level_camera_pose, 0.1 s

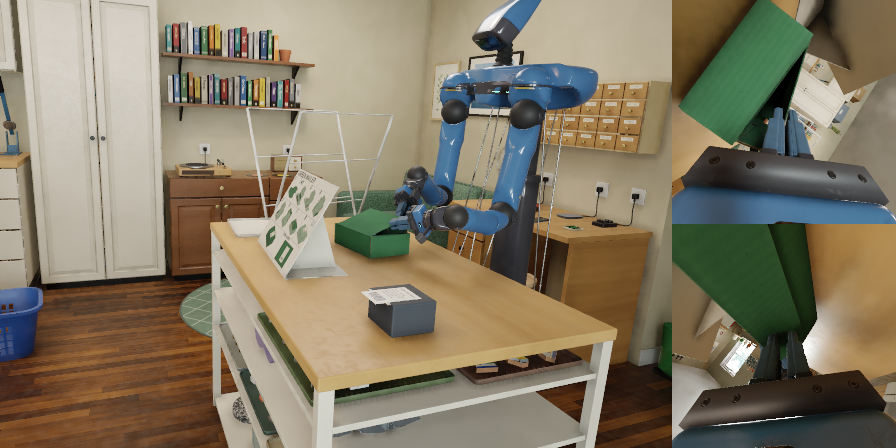R 243 365 1735, -33 61 -72, 75 64 20, 14. L 213 365 1650, -76 26 59, -43 -89 -15, 7. Base. Camera 1309, 1 22 98, 100 -5 0
R561591684467561428575564520014 L553591662424526559457411485007 B500500500

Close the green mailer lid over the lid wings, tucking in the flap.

R562596684469562428576562521014 L555592664423520560465408486006
